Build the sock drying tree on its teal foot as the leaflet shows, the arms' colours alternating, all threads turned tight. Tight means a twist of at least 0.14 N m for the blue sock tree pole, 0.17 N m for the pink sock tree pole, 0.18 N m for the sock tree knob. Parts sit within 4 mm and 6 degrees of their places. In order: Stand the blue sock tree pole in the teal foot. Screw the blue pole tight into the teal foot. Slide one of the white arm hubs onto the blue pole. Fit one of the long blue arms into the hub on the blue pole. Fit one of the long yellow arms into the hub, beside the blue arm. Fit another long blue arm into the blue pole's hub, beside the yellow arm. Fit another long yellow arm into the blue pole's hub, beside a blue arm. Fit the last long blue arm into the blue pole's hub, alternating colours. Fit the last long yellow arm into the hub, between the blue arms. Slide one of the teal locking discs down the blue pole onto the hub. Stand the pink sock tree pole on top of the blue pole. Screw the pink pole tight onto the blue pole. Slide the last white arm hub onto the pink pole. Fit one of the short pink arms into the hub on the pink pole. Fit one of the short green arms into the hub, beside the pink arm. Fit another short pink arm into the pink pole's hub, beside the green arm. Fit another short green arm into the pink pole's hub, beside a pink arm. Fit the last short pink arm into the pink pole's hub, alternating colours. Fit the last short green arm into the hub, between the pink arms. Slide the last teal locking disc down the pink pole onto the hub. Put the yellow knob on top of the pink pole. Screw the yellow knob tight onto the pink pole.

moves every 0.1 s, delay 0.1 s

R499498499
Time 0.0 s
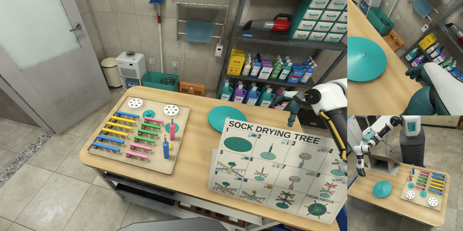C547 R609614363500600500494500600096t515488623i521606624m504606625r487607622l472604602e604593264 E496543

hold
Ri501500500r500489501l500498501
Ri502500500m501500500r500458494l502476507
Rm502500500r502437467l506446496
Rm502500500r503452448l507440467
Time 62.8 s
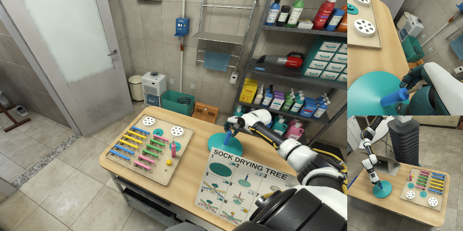C542 R575661397500600500452500588027t515526625i524568625m506568625r490541563l479540557e590592298 E470542

R499498499500468500500l500500502
R498498499500469501500r500500502
R498498499500470500500
R498498499500470500500r500500501l501500501
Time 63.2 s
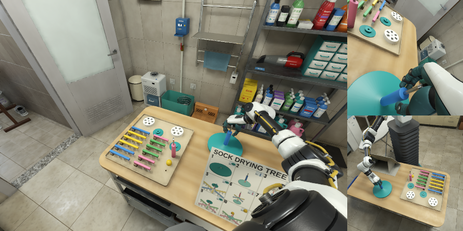C542 R575661397500600500424500565027t515526625i524568625m507568625r490540565l478540559e585593304 E470542

R497497498500477500500
R497497497500488500500
hold
hold
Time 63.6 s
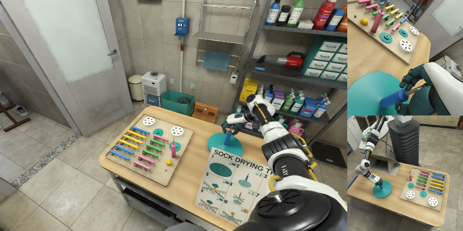C542 R574661397499600500410499544027t515526625i524568625m507568625r490540566l479540559e574593314 E470542

hold
Rt500506500i500496500m500495500
R498498498
R498498498500502500500i500496500m500495500
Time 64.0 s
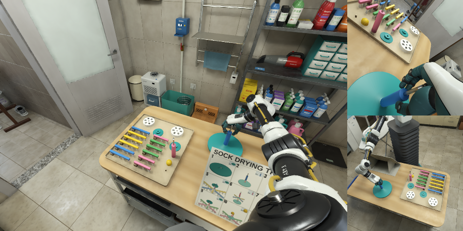C542 R574661397500600500410500544022t515529625i524566625m507566625r490540566l479540559e574593315 E470542

R498498498500504500500t500504499i500499500m500499499
R500498498500511500500t501511496i499497499m500497498r500500498l500500498
R500498498500518499500t502516495i499495498m499495497r500500497
R499498498500526499500t502514495r500500497l500500497
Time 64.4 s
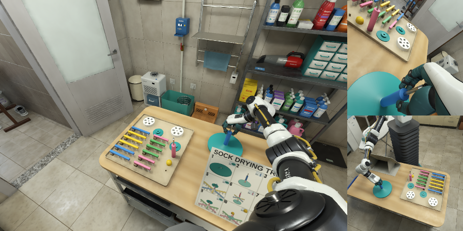C542 R575661397500600500417500555018t515531624i523564625m506564625r490540564l479540558e579594310 E470542

R499497498501532500500t502515495i499493498m499494498r500500497
R499497499501534500500t502518494i499492497m500492497r500500497l501500498
R498498499501534500500i499491497r500500497l501501498
R498498499500533500500r500500497l500501498
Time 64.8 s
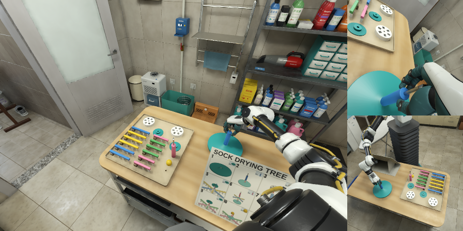C542 R574661396501600500442500582017t515531624i524564625m506563624r490540561l479540555e588593301 E470542

R498497499500533501500t502519494l500500498
R498497499500534501500t503518494r500501497l500500498
R498498499501535500500
R498498500501537500500
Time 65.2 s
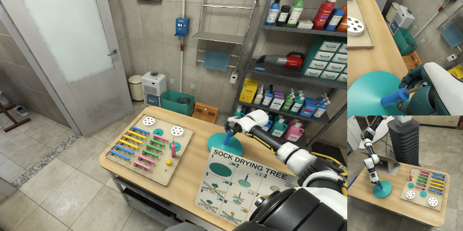C542 R574661396500600500482500598017t514531624i524564624m506563624r490541558l479540553e590594295 E470542

R498498500500542500500i498492498r499501499l500501499
R499498500500548500500
R499498500500542499500t503517495m500493498r500501499l500501499
R499498500500526499500
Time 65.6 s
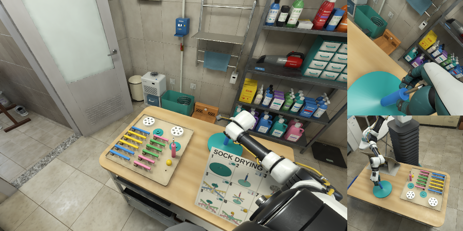C542 R574661397499600501537500593017t515531624i523564625m506563624r490542557l478541552e583605293 E470542

hold
Rt503516495i499493498m500494498r499501499
Rt503515495
Rt502511497i499495499m500496499r500501500
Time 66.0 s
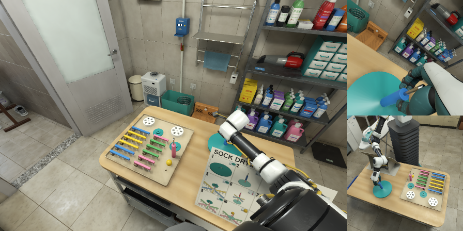C542 R574661397500600501550499586018t515531624i523564625m506563625r490543556l478542551e578609295 E470542

R499498499500497500500t500504499i500498499m500499499r501500500
R499498499500491500500t500499500i500501500m500501500
R499498499499474500500t500497500i500503500m500503500r500499500
R499498499499458500500m500503500
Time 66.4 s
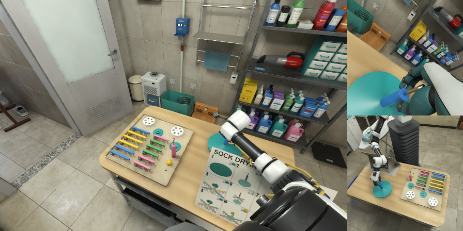C542 R574661396500600501543499590021t515529624i524565625m506564625r491543556l478542551e579608294 E470542

R500498499500454500500
R500498499501459501500i500499500
R500498499500464501500t500498500i500499500m500501500r500498503l500498504
R500499499500466500500i500501500r500499506l500499503
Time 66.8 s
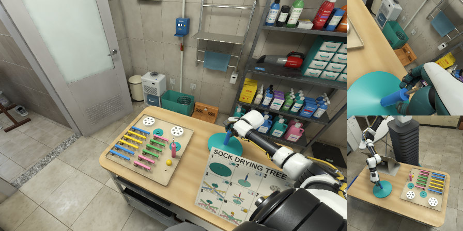C542 R574661397500600500488500599024t515527624i523566625m506567625r490542556l478542551e589598293 E470542

R499498500500467500500r500499505l501498505
R499498499500467500500r500499503l501499504
R499497499500467500500r500500502l501499504
R499498499500468500500r500500502l500500502
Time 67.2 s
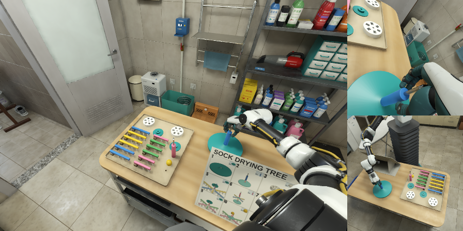C542 R575661396501600500447500585027t515526624i523568625m506568625r490540562l479539557e590593298 E470542

R498498499500470501500r500500502l500500502
R498498499500471500500r500500502
R498498499500471500500
R498498498500477500500r500500502
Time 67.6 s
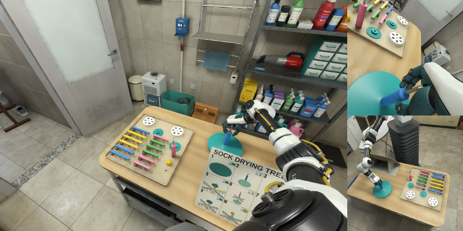C542 R575661397500600500416500554027t515526624i523568625m506568625r490540565l479539559e578594310 E470542

R497497497500487500500
hold
hold
R500498497500500500500
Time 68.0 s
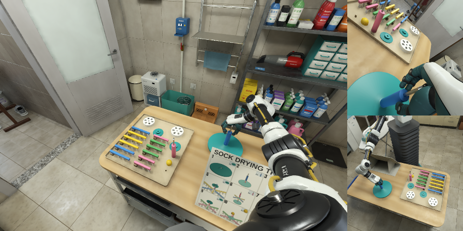C542 R574661396500600500410500544027t515526624i523568625m506568625r490540566l479539560e574593314 E470542

hold
hold
R498497499t500505500i500496500m500496500
R498497499
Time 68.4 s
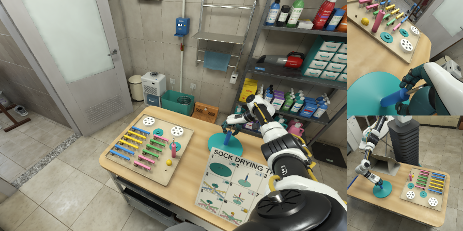C542 R574661397500600500410499544027t515526624i523568625m506567625r490540566l479539560e574593315 E470542

R498497499500502500500i500496500m500496500
R498498498500504500500t501502499i500501500m499500500
R499498498500511499500t501511497i500497499m500497499r500501498l500500498
R499498498500519499500t502519494i499493498m500493497r500500497
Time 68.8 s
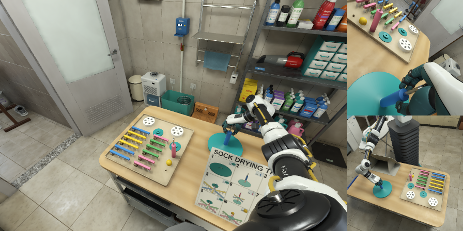C542 R574661397500600500412500547021t515528624i523564625m506564625r490540566l479539559e574593315 E470542

R499497498500526500500t503523492i499491497m500492496l501500497
R498497498501531500500t503521493r500500497
R498497498501534500500i498490497m499492497r500500497l501501498
R498497498501534500500t504520494r500500497l500500498
